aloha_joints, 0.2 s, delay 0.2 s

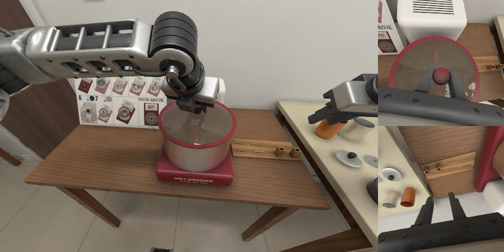R joints 106 79 -87 130 -100 85 -127, 411 -304 230, 50 -3 -87, 3 100 -2, 34. L joints 101 25 -85 116 -111 84 75, 448 5 228, 55 -17 -82, -29 -96 1, 33. Torso joints 307. Base. Head 4 42. Camera 124 6 447, 74 5 -67, 7 -100 0
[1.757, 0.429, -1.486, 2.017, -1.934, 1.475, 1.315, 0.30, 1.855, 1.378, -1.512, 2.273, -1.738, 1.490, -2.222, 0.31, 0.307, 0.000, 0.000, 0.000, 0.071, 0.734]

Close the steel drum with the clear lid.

[1.763, 0.426, -1.487, 2.018, -1.937, 1.483, 1.318, 0.57, 1.855, 1.378, -1.512, 2.273, -1.738, 1.490, -2.222, 0.31, 0.307, 0.000, 0.000, 0.000, 0.070, 0.734]
